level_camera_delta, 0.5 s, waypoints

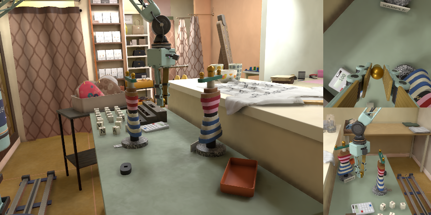R -6 226 1177, -2 100 -1, -57 -2 -82, 27. Base. Camera 416, -1 22 98, 100 4 0

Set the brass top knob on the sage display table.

R515621507500514497490
